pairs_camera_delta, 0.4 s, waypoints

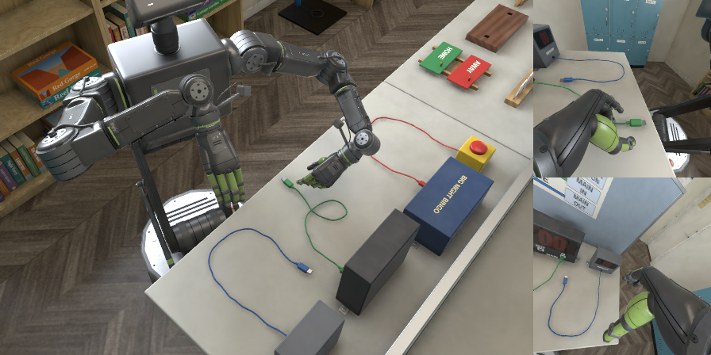R -88 6 1121, -1 61 79, 45 71 -54, 96, tips 15 -12 123, 21 106 124, 4 106 125, -13 107 122, -28 104 102. L 122 -9 1542, -56 19 81, 54 -66 52, 33, tips 15 -13 125, 15 -80 125, 6 -43 74, -10 -40 66, -22 -40 59. Base. Camera 1279, 0 -61 -79

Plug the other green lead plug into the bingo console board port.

R: rotation rx=+0.1 ry=+0.0 rz=+0.0 | L: position x=-17 y=+5 z=+6 rotation rx=-0.5 ry=+5.2 rz=+6.2 thumb thumb_x=+0 thumb_y=+0 thumb_z=+0 index index_x=+0 index_y=+0 index_z=+0 middle middle_x=+0 middle_y=+0 middle_z=+0 little little_x=+0 little_y=+0 little_z=-1
